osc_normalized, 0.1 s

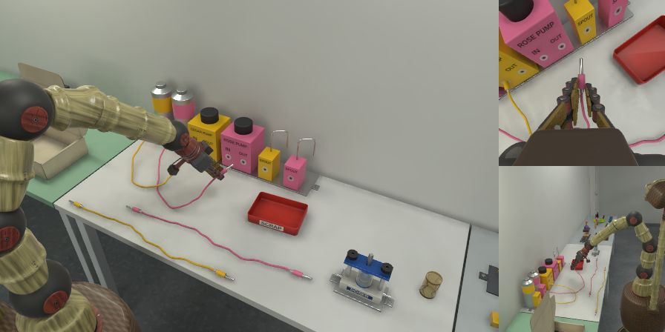R 623 -92 117, 54 -10 -83, -44 -88 -18, 12. Base. Camera -202 -669 954, 68 38 -63, 48 -88 0

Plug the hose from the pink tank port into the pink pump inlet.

[0.025, 0.042, -0.015, -0.027, 0.072, 0.097, 1.00, 0.000, 0.000, 0.000]
